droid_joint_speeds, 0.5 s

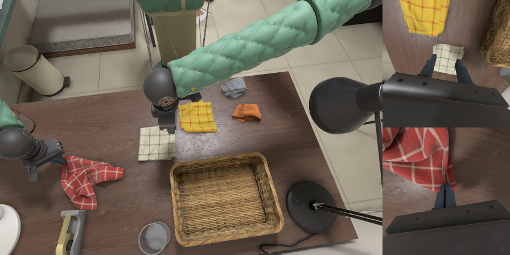R joints 96 60 -116 95 -89 68 8, 780 -466 26, 0 1 -100, 45 -89 -1, 2. L joints 100 24 -108 104 96 -75 -16, 722 -35 151, -1 0 -100, 100 -6 -1, 46. Torso joints 593. Base. Camera 997 16 740, -40 2 -92, 9 100 -1

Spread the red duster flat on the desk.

[0.02, 0.16, -0.02, 0.16, -0.09, 0.01, 0.07, 1.00, -0.05, -0.28, 0.05, -0.34, 0.04, -0.03, -0.11, 0.58, 0.001, 0.000, 0.000, 0.000]
